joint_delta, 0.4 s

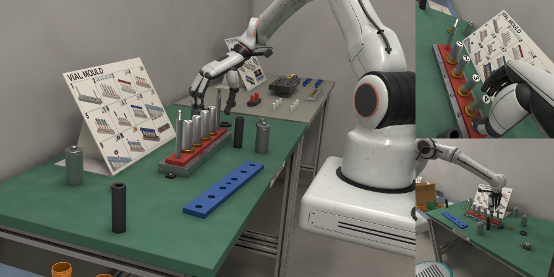R joints 45 38 81 22 79 -132, 593 -330 128, 4 4 -100, 72 69 6, 68, tips 22 22 176, 30 111 178, 6 111 178, -17 112 173, -39 115 155. Torso joints 507. Base. Camera 31 1015 480, 38 -88 -30, -91 -41 5

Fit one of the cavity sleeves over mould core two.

R518403555518457628499t500500500i500500500m500500500r500500500l500500500
